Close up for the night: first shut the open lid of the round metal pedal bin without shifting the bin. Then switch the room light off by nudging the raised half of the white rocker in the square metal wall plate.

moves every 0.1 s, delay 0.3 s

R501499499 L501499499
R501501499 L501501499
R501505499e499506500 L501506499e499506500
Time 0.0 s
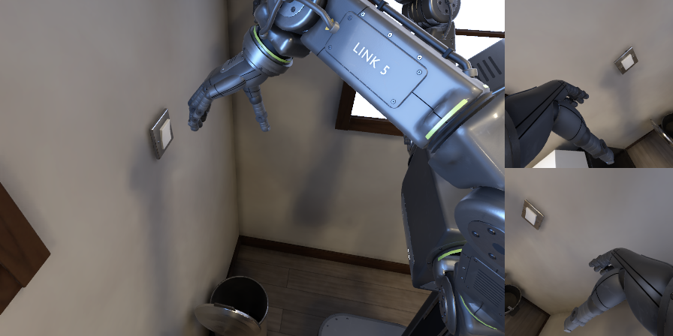C542 R515571455500600500402500521080t513490603i518589604m503590605r489590602l476588586e603564454 L492574354500600500598500479081t513510603i518411604m503410605r489410602l476412586e560557294

R502512499e499513500 L501512499e499513500
R502519499e499520500 L501519499e499521501
R501525499e500525500 L501525499e499525500
R501531499e501528502 L501531499e500527498
R501530499e501528502 L501530498e500527498
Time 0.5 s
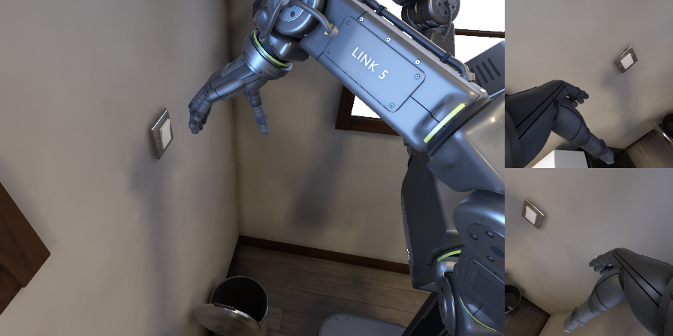C542 R515574455500600500402500521080t513490603i518589604m503590605r489590602l476588586e603568454 L492577354500600500598500479081t513510603i518411604m503410605r489410602l476412586e560561294

R502528499e500527501 L502528498e500527499
R501525499e499526500 L502526499e499527500
R501525499e499526500 L502526499e499527500
R501526499e499526500 L501527499e499526500
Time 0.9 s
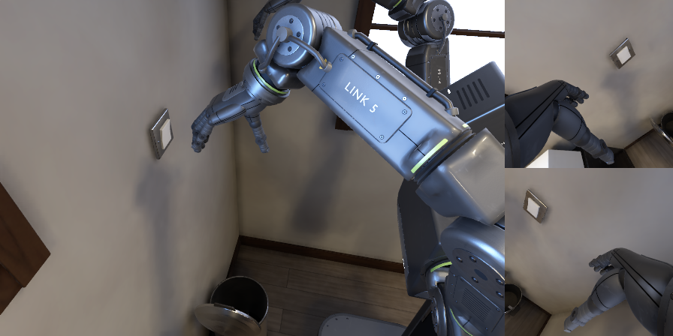C542 R515584455500600500402500521080t513490603i518589604m503590605r489590602l476588586e603577454 L492587354500600500598500479081t513510603i518411604m503410605r489410602l476412586e560570293

R501525499e499526500 L501525499e499526501
R501525499e499526500 L501525499e499526501
R501525498e499526500 L501525499e499526501
R501525498e499526500 L501526499e499526500
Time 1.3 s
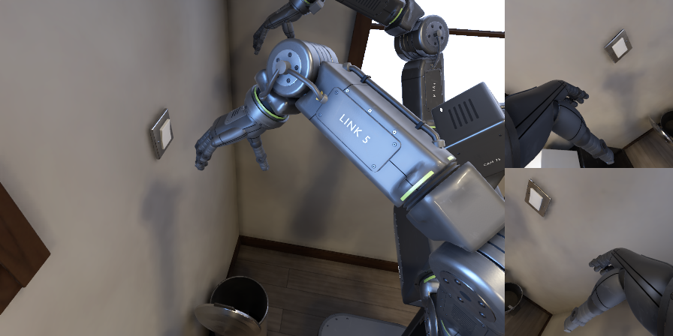C542 R515593455500600500402500521080t513490603i518589604m503590605r489590602l476588586e603586455 L492596354500600500598500479081t513510603i518411604m503410605r489410602l476412586e560579293

R501525499e499526500 L501525499e499526500
R501524499e499525499 L501524499e499526501
R502525499e499526499 L501525499e499526501
R502524499e499526499 L501525499e500527501
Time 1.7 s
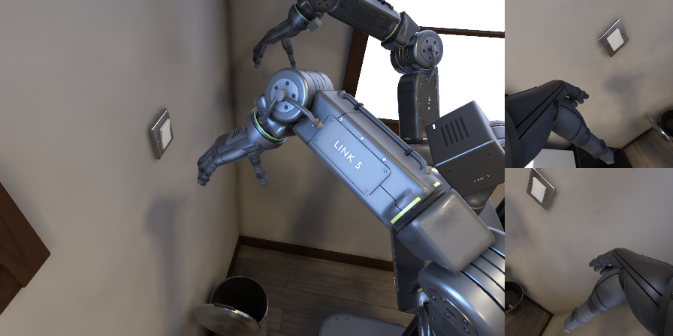C542 R515602455500600500402500521080t513490603i518589604m503590605r489590602l476588586e603595455 L492605354500600500598500479081t513510603i518411604m503410605r489410602l476412586e560588293

R502524499e499526499 L501525499e500527501
R501521499e497525498 L501522499e499526502
R501517499e496522497 L501517499e499523503
R501510499e497515498 L501510499e499515503
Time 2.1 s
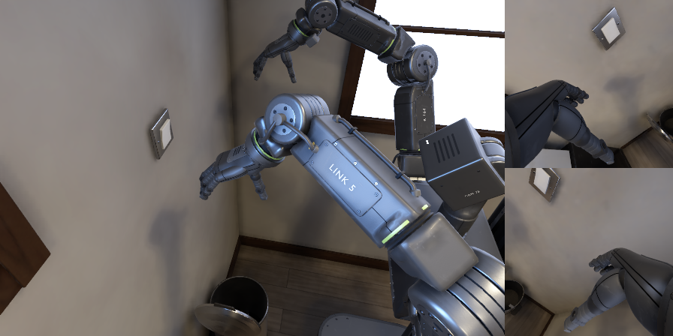C542 R515610455500600500402500521080t513490603i518589604m503590605r489590602l476588586e603604454 L492614354500600500598500479081t513510603i518411604m503410605r489410602l476412586e560596293

hold
hold
hold
hold
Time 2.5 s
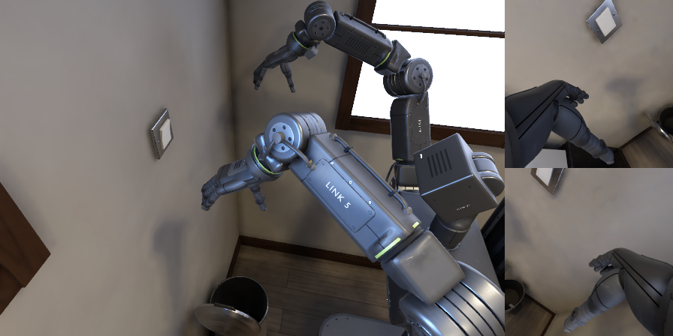C542 R515616455500600500402500521080t513490603i518589604m503590605r489590602l476588586e602609454 L492619354500600500598500479081t513510603i518411604m503410605r489410602l476412586e560602294

L500517500500501500500e493505490
L499535502e485511481
L498553503500502500500e479516476
L498562504500502500500e475519475
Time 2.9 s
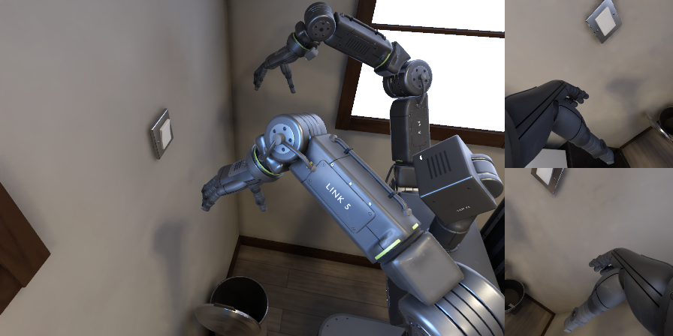C542 R515616455500600500402500521080t513490603i518589604m503590605r489590602l476588586e602609454 L492620354500600500598500479081t513510603i518411604m503410605r489410602l476412586e560603294

L498567505501503500500e472522477
L499569506501503500500e471524481
L499569506501503500500e469526484
L498569506500503500500e470525489
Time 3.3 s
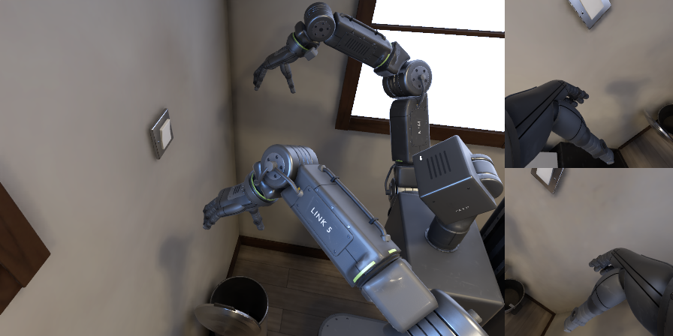C542 R515616455500600500402500521080t513490603i518589604m503590605r489590602l476588586e602609454 L491640356500600499597500476081t513510603i518411604m503410605r489410602l476412586e552608285

L498569505500503500500e468528492
L498570505500503500500
L498569506500503500500
L498569506500503500500
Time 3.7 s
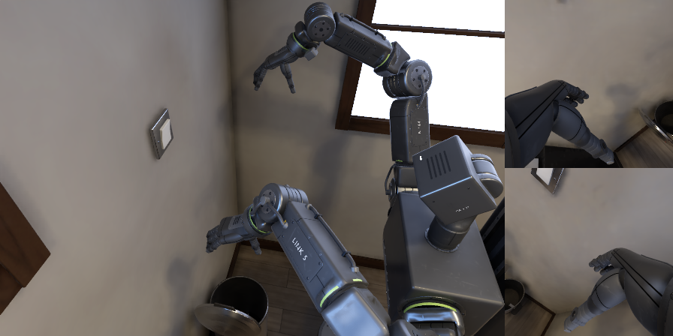C542 R515616455500600500402500521080t513490603i518589604m503590605r489590602l476588586e602609454 L490664358500600500596500473081t513510603i518411604m503410605r489410602l476412586e542617281

L498569506501503500500
L498570505501503500500e471530508
L498570505501503500500e470534509
L498570505500503500500e470537511
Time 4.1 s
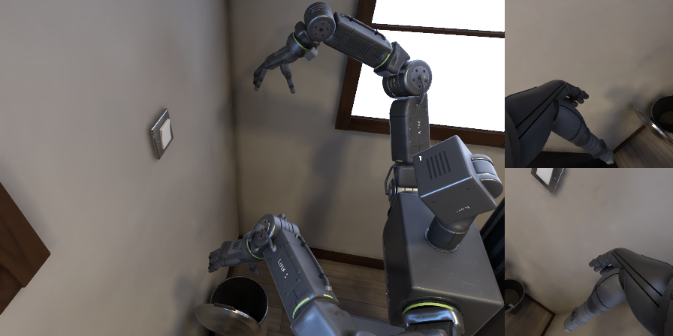C542 R515616455500600500402500521080t513490603i518589604m503590605r489590602l476588586e603609454 L489688360500600499595500470081t513510603i518411604m503410605r489410602l476412586e533625282

L498569506500503500500e469545510
L498569506500503500500
L498569506501503500500
L498570505e477556509
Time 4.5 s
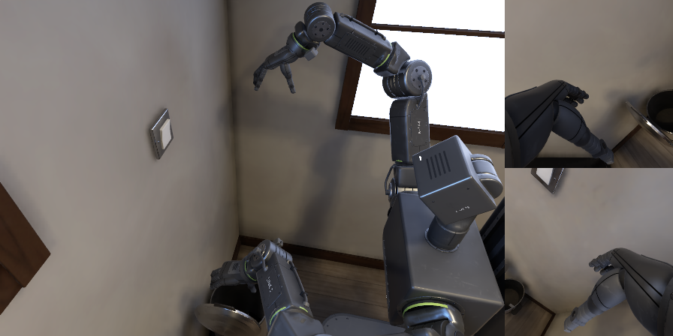C542 R515616455500600500402500521080t513490603i518589604m503590605r489590602l476588586e603609454 L488712362500600499594500466081t513510603i518411604m503410605r489410602l476412586e523637286

L498569505501502500500e481556509
L497568505500503501500
L497563505500503501500
L498555504
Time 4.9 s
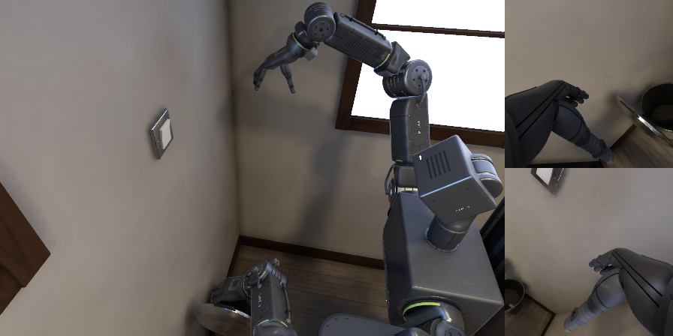C542 R515616455500600500402500521080t513490603i518589604m503590605r489590602l476588586e603609454 L487735365501600500593499464081t513510603i518411604m503410605r489410602l476412586e514655289

L499536502
L499518501
hold
hold
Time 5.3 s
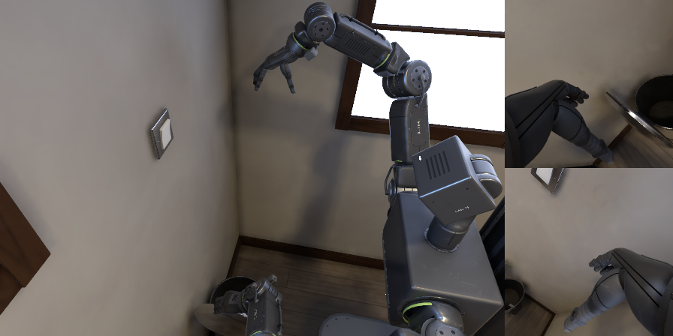C542 R515616455500600500402500521080t513490603i518589604m503590605r489590602l476588586e603609454 L486755366500600500592500461081t513510603i518411604m503410605r489410602l476412586e511669293

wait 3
L501499499
L501498499
hold
hold
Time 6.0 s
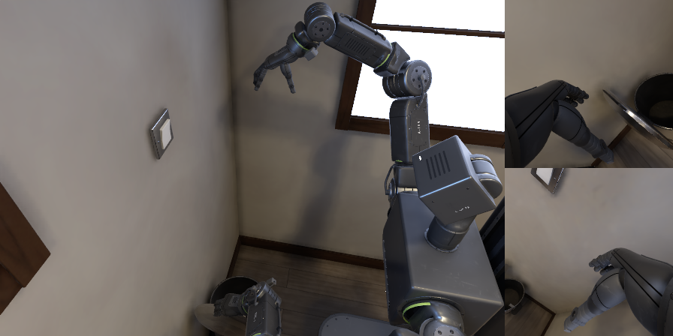C542 R515616455500600500402500521080t513490603i518589604m503590605r489590602l476588586e603609454 L486756366500600500592500461081t513510603i518411604m503410605r489410602l476412586e511671294

hold
L500511498
L500524497500501500500
L500537497
L499544497e502538501
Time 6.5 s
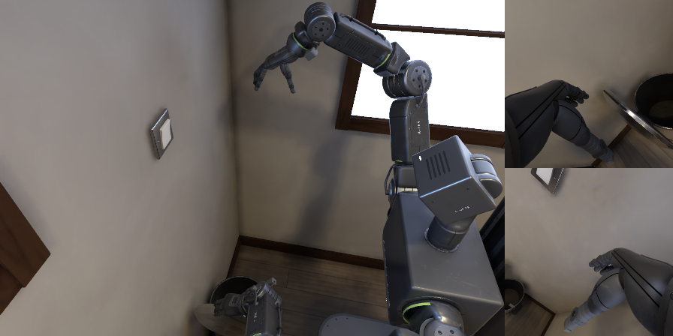C542 R515616455500600500402500521080t513490603i518589604m503590605r489590602l476588586e603609454 L486756366500600500592500461081t513510603i518411604m503410605r489410602l476412586e511671293

L500548497e504544502
L501548498
L503539508
L505527519
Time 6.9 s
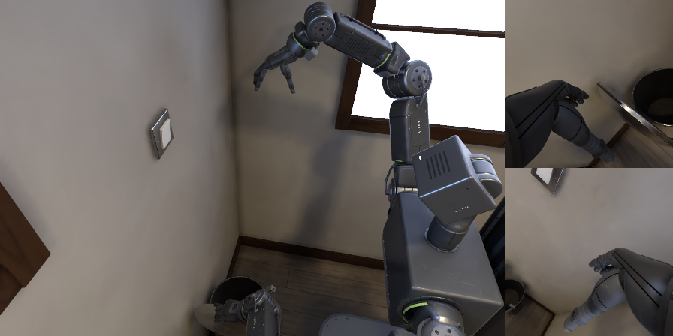C542 R515616455500600500402500521080t513490603i518589604m503590605r489590602l476588586e603609454 L485768366500600500592500460081t513510603i518411604m503410605r489410602l476412586e512683294

L508513529
L510503535
L511497542e500506536
L512497547
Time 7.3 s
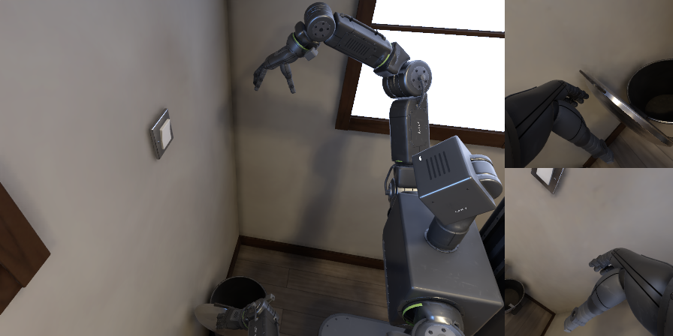C542 R515616455500600500402500521080t513490603i518589604m503590605r489590602l476588586e603610454 L486781369500600500592500460081t513510603i518411604m503410605r489410602l476412586e512693300

L513500551e506516541
L514504553
L515509553
L514512552
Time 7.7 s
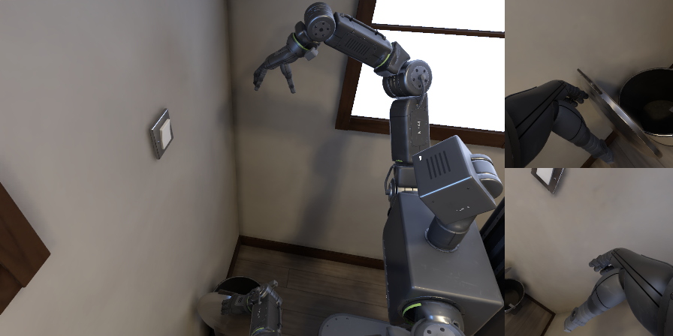C542 R515616455500600500402500521080t513490603i518589604m503590605r489590602l476588586e603609454 L489781383500600500592500460081t513510603i517411604m503410605r489410602l476412586e513696313

L514517551
L513520549e530532544
L511520542e533534535
L509518531e530530528
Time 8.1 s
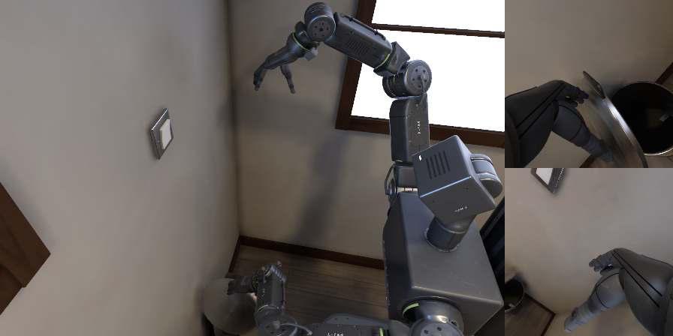C542 R515616455500600500402500521080t513490603i518589604m503590605r489590602l476588586e603609454 L493784399500600499592499460081t513510603i517411604m503410605r489410602l476412586e517701324

L506512518e521519518
hold
hold
hold
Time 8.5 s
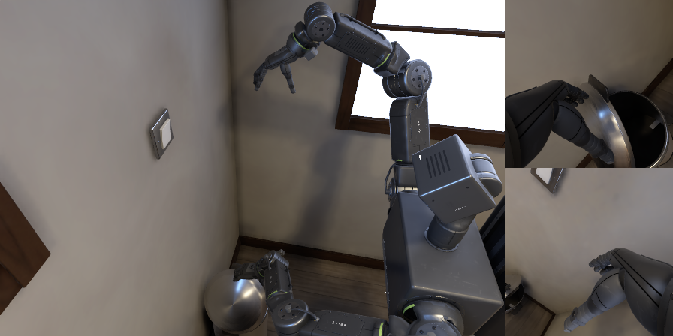C542 R515616456500600500402500521080t513490603i518589604m503590605r489590602l476588586e603609454 L498791415501600499592499460081t513510603i518411604m503410605r489410602l476412586e528713339

hold
hold
hold
hold
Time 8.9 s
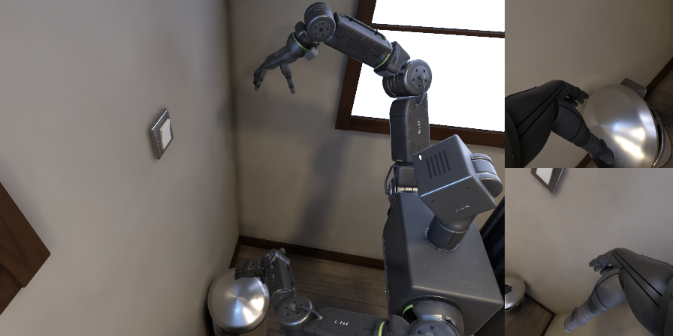C542 R515616455500600500402500521080t513490603i518589604m503590605r489590602l476588586e603609454 L498792417500600500592500460081t513510603i518411604m503410605r489410602l476412586e529714340

Lt515493502i501495498m500497500
Lt540468497i502485492m500486497r499494498l499499499
Lt550442483i504474483m500473490r498483492l497495497
Lt533425466i504475481m500473488r497478488l493490492
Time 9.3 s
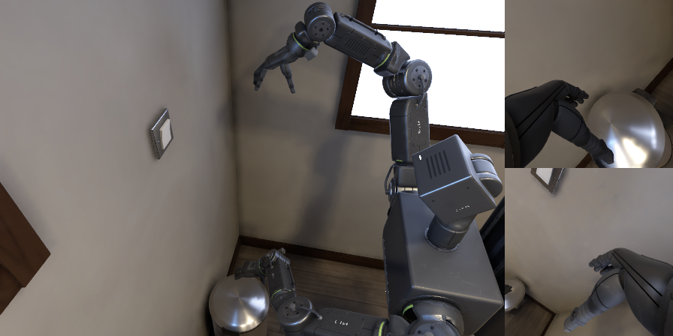C542 R515616455500600500402500521080t513490603i518589604m503590605r489590602l476588586e603609454 L498792417500600500592500460081t513510603i518411604m503410605r489410602l476412586e529714340

Lt500431462i503484486m500476484r497477484l492487488
Lt484456474i501493493m500487490r498488491l493487487
Lt485481489i500497496r499492493l496495495
Lt494497499i498504503m500506505r499497497l498498498
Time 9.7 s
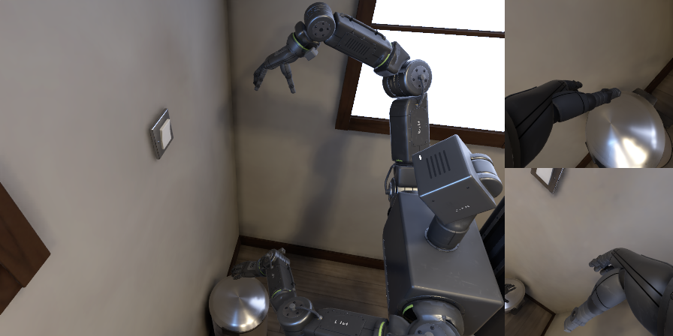C542 R515616456500600500402500521080t513490603i518589604m503590605r489590602l476588586e603609454 L498792417500600500592500460041t566435575i522384587m503379593r487388591l471405580e529714340

Lt495509507i492530519m500536517r500518511l500507506
Lt489521510i493557522m500575505r503558514l505535514
Lt480532507i496564512m502579473r506581487l512562498
Lt472537498i499547501m502552459r506564462l513559472
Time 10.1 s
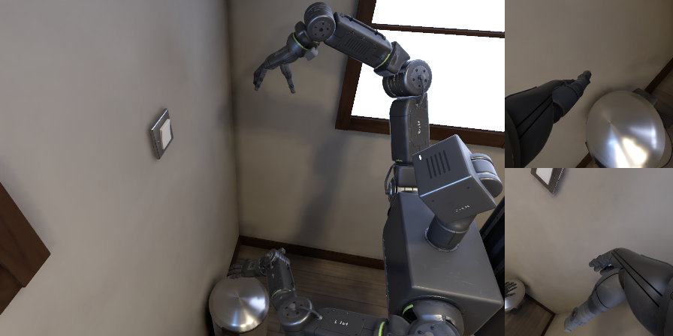C542 R515616455500600500402500521080t513490603i518589604m503590605r489590602l476588586e603609454 L498792417500600500592500460018t550418567i519392594m503384596r485384587l467400576e529714340

Lt479526494i500525496m502518468r504530461l504534464
Lt487516495l503509477
Lt494506496i500501500m500501496r500501494l503500493
L500498499r500500496l501500496
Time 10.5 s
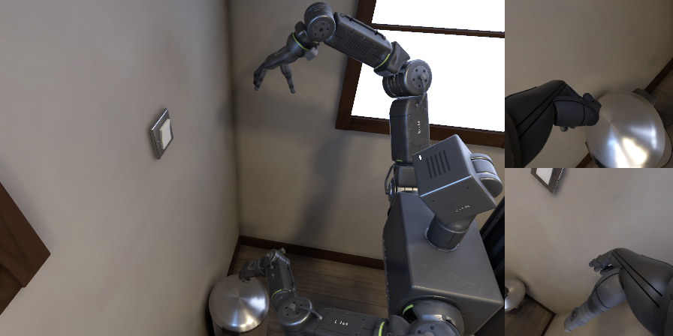C542 R515616455500600500402500521080t513490603i518589604m503590605r489590602l476588586e603609454 L498792417500600500592500460000t524456572i514456606m505463566r492466564l478468560e529714340

L500489498501500503500t498502499i500502500r500499496e496500493
L499476496502499505500e493501485
L498460494503499509500e491503476
L497446493504499512500e489500473
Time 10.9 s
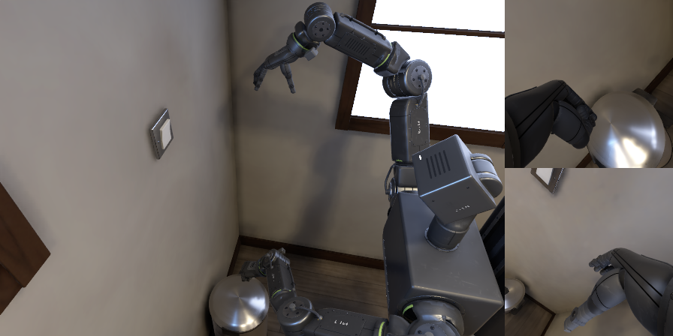C542 R515616456500600500402500521080t513490603i518589604m503590605r489590602l476588586e603609454 L498791417499600500592501460000t518462568i514458605m505464562r492466557l481468551e529714339

L496437492505498514500
L496432491505498515500
L496431491505498516500
L496431492505498516500e481471487
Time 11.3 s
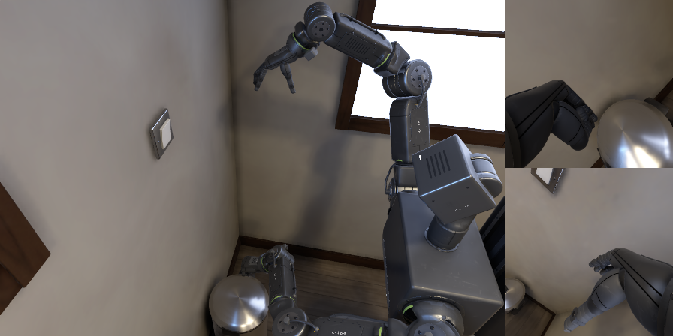C542 R515616455500600500402500521080t513490603i518589604m503590605r489590602l476588586e603609454 L497778415489599503592511461000t517463568i514460604m505464562r492466555l481468550e526714333

L497430493505498516500e471432501
L497431492505498515500e471394517
Re497500500 L496432490504498515500e482375525
L494433488504497515500e500379527
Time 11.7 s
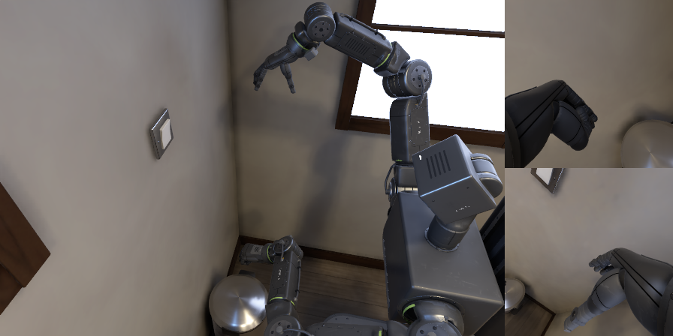C542 R515616455500600500402500521080t513490603i518589604m503590605r489590602l476588586e603609454 L494752413469595510588532465000t517463568i514460604m505464562r492466555l481468550e518703326

L493432487504497515500e515392525
L493431488504497516500e524406520
L494431489504497516500e530418515
L495432490504497515500e534428511
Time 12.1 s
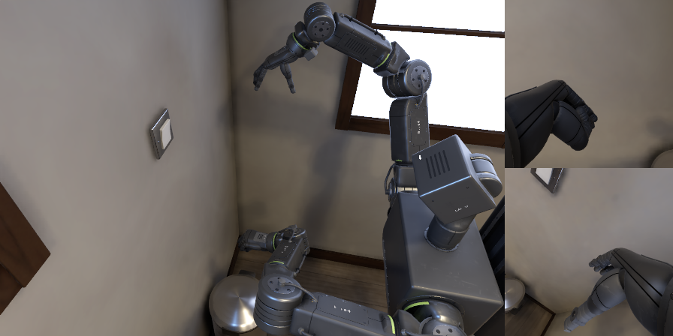C542 R515616456500600500402500521080t513490603i518589604m503590605r489590602l476588586e603609454 L492729410453587515581550469000t517463568i514460604m505464562r492466555l481468550e514664334

L495432490504497515500e536437507
L495432491505497515500e536444503
L495432491505497516500e535451500
L496433491505497516500e534457497
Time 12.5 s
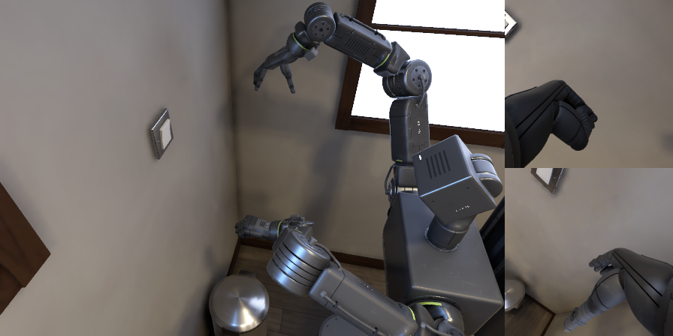C542 R515616456500600500402500521080t513490603i518589604m503590605r489590602l476588586e602609454 L490706407438576518572565475000t517463568i514460604m505464562r492466555l481468550e525638337

L496433491505498516500e533463494
L495433491505498516500e531467491
L494433492505498515500e527472489
L493433492505498515500e523476487
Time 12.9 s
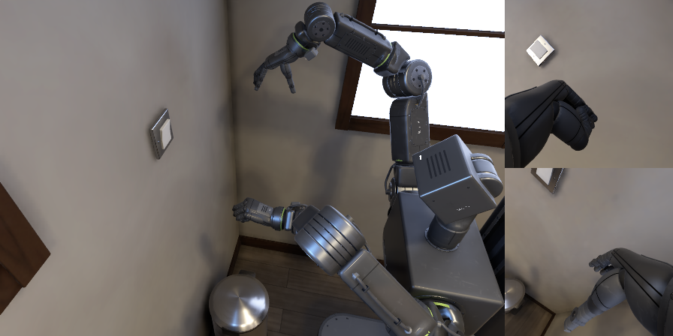C542 R515616456500600500402500521080t513490603i518589604m503590605r489590602l476588586e602609454 L488683405424562520559578481000t517463568i514460604m505464562r492466555l481468550e537622336

L491434493505498515500e516482485
L488435493504498515500e507488482
L484436494504498514500e498494479
L480436495504498513500
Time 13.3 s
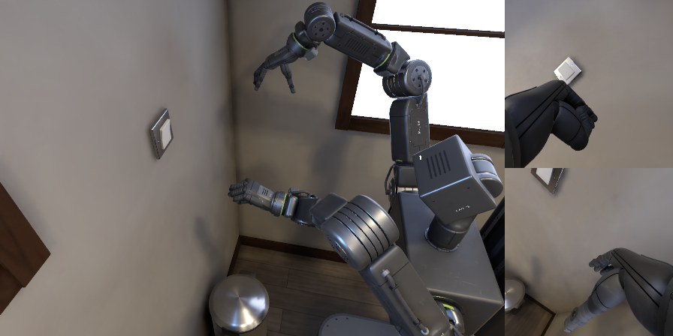C542 R515616455500600500402500521080t513490603i518589604m503590605r489590602l476588586e602609454 L485660403414547521545588486000t517463568i514460604m505464562r492466555l481468550e545613332

L475438495504498512500
L472439496504499512500
L471441498504499511500e483509486
L470444498504499510500e478514487
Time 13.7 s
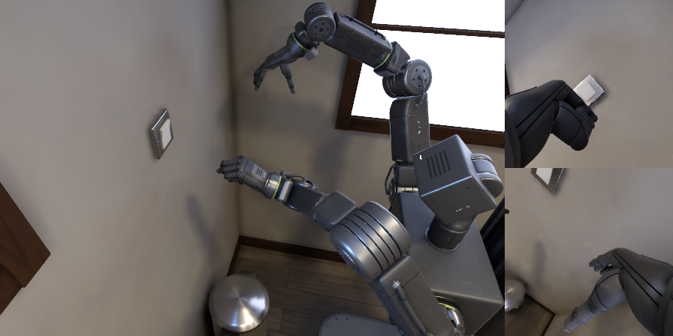C542 R515616455500600500402500521080t513490603i518589604m503590605r489590602l476588586e602609454 L478638401408533521532594491000t517463568i514460604m505464562r492466555l481468550e545611325

L473452497503499508500e478515490
L478463497502499507500e482513494
L488477498e487510497
L495489498e493506499
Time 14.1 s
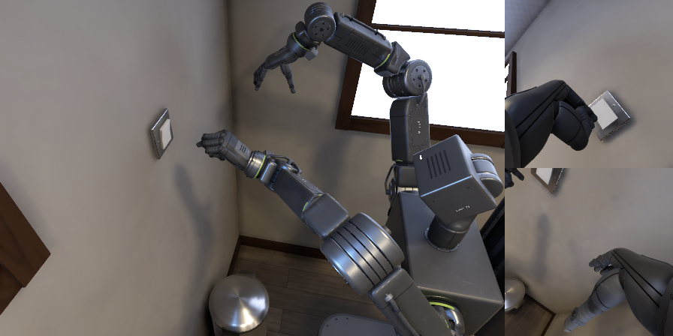C542 R515616456500600500402500521080t513490603i518589604m503590605r489590602l476588586e602609454 L468618401404521520521598496000t517463568i514460604m505464562r492466555l481468550e540614321

hold
hold
hold
hold
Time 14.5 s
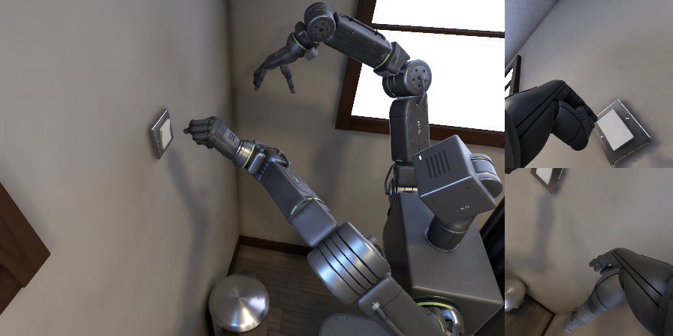C542 R515616456500600500402500521080t513490603i518589604m503590605r489590602l476588586e603609454 L464612401404518520517598496000t517463568i514460604m505464562r492466555l481468550e537616320

hold
hold
hold
L502500498
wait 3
L493498502
L485498504e489511506
L479498506e483518507
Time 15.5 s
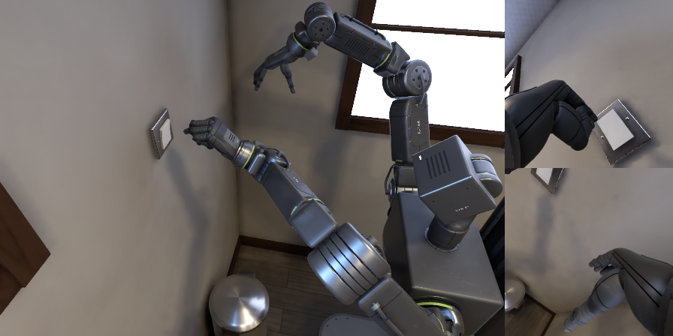C542 R515616455500600500402500521080t513490603i518589604m503590605r489590602l476588586e603609454 L464613401404518520517598496000t517463568i514460604m505464562r492466555l481468550e537616320

L477498506501501500500e480521506
L480499504e483520505
L484499502e486516505
L487499501500500501500
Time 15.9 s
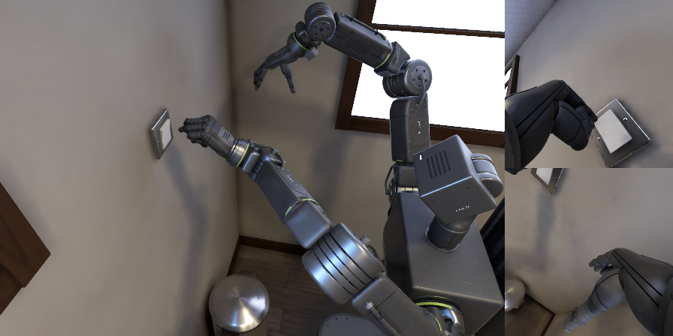C542 R515616456500600500402500521080t513490603i518589604m503590605r489590602l476588586e603609454 L460612402404518520517598496000t517463568i514460604m505464562r492466555l481468550e534619322

L489499501
Li500497501
hold
Li500499500
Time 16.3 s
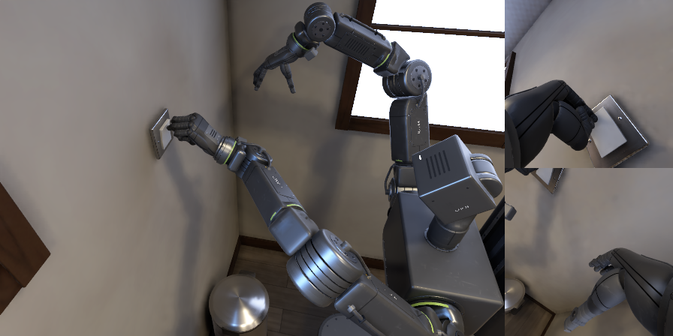C542 R515616455500600500402500521080t513490603i518589604m503590605r489590602l476588586e603609454 L454612404404517521517599497000t517463568i515463603m505464562r492466555l481468550e529625324

hold
Li499498501
Li499497502
L500501499
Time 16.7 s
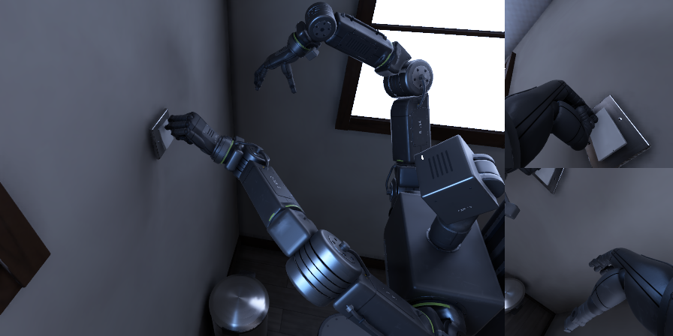C542 R515616455500600500402500521080t513490603i518589604m503590605r489590602l476588586e602609454 L453612404404517521517599497000t517463568i515463603m505464562r492466555l481468550e528625324

L508501497i499495502
L520502494i499496501
L536503491i499496501e509486484
L548507488i500499500e511484482
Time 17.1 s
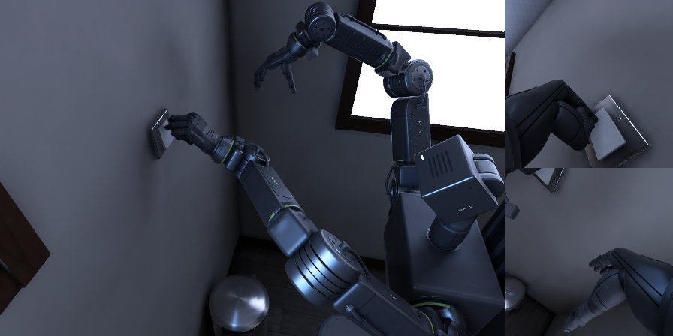C542 R515616455500600500402500521080t513490603i518589604m503590605r489590602l476588586e602609454 L453612404404517521517599497000t517463568i515461604m505464562r492466555l481468550e528625324

L554511486i500501500e513483483
L555517489e534468495
L552520489e560454512
L546518489e572453522
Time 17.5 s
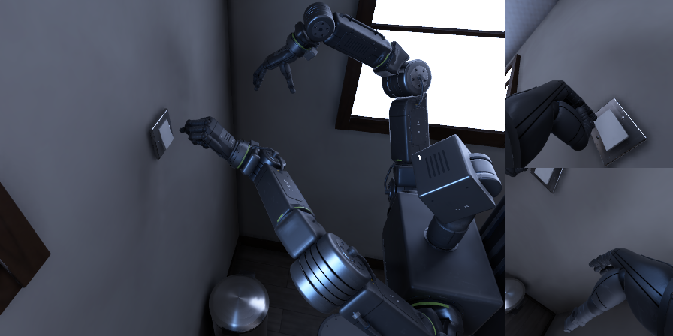C542 R515616455500600500402500521080t513490603i518589604m503590605r489590602l476588586e603609454 L467614401404517521516599497000t517463568i514458605m505464562r492466555l481468550e532620318

L537514487e565465522
L525509489e546480516
L513505492e526490509
hold
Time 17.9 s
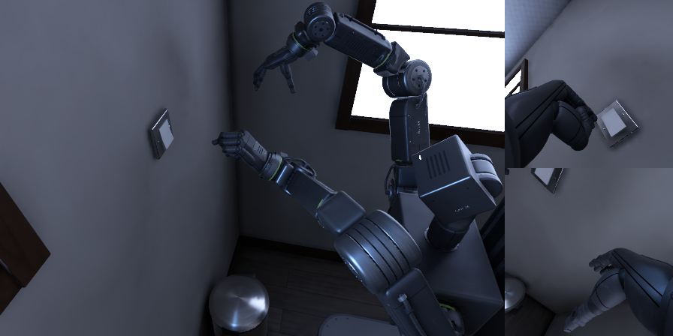C542 R515616456500600500402500521080t513490603i518589604m503590605r489590602l476588586e603609454 L483621399404516522516599496000t517463568i514460605m505464562r492466555l481468550e551606322

hold
L502500498
hold
hold
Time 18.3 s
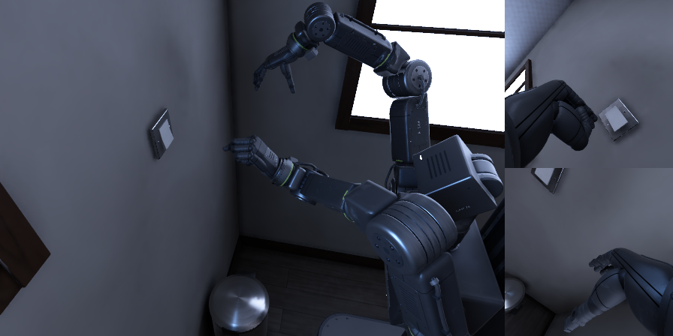C542 R515616455500600500402500521080t513490603i518589604m503590605r489590602l476588586e602609454 L485622397404517521517599497000t517463568i514460605m505464562r492466555l481468550e558604324

hold
hold
hold
hold
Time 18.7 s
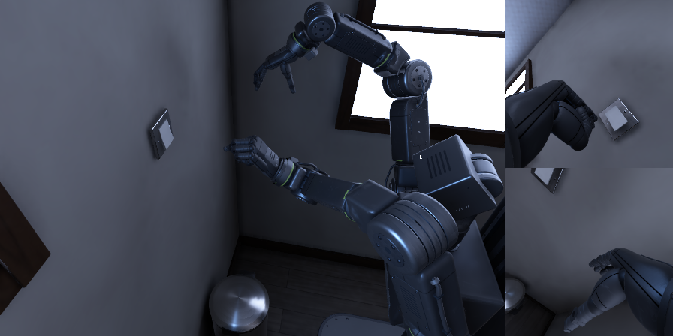C542 R515616455500600500402500521080t513490603i518589604m503590605r489590602l476588586e602609454 L486622397404517521517599497000t517463568i514460605m505464562r492466555l481468550e558604324

hold
hold
hold
hold
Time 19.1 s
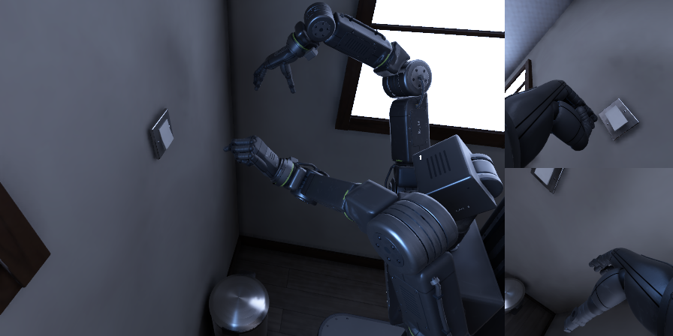C542 R515616456500600500402500521080t513490603i518589604m503590605r489590602l476588586e602609454 L486622397404517521517599497000t517463568i514460605m505464562r492466555l481468550e558604324

hold
hold
hold
hold
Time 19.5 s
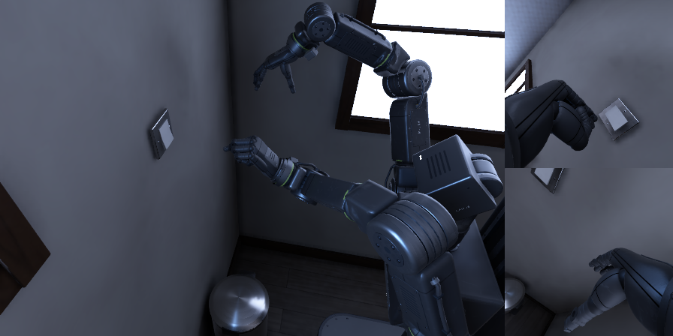C542 R515616455500600500402500521080t513490603i518589604m503590605r489590602l476588586e602609454 L486622397404517521517599497000t517463568i514460605m505464562r492466555l481468550e558604324

done
